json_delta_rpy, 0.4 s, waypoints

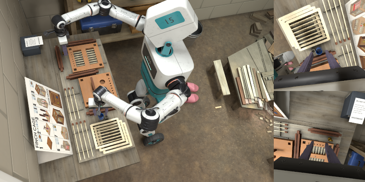R 587 -327 1008, 0 -1 -100, 1 -100 1, 50. L 472 145 957, 0 1 -100, 97 -23 0, 54. Base. Camera 612 706 2328, -26 -41 -87, -94 32 12

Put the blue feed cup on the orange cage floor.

{"right": {"position": {"x": 0.0, "y": 0.1, "z": 0.0}}, "left": {"position": {"x": 0.7, "y": -0.2, "z": -42.1}, "rotation": {"roll": -0.2, "pitch": 1.5, "yaw": -0.9}}, "base": {"forward": -0.2, "left": -0.1, "turn_left": 0.0}}
